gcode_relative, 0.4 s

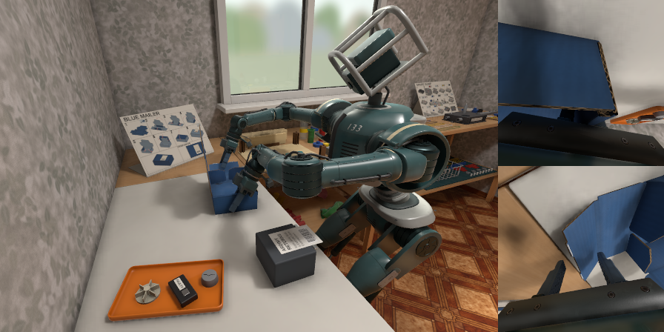R 521 -344 41, 43 20 -88, -8 98 18, 60. L 504 7 24, 55 14 -82, -6 99 13, 18. Base. Camera 536 751 495, -12 -91 -40, -99 14 -3

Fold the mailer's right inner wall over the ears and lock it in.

T1 G91 G1 X-0.9 Y10.6 Z3.8 A0.8 B-0.1 C0.0 S18.7
T2 G91 G1 X0.4 Y0.2 Z-3.7 A0.0 B0.0 C0.0 S18.1
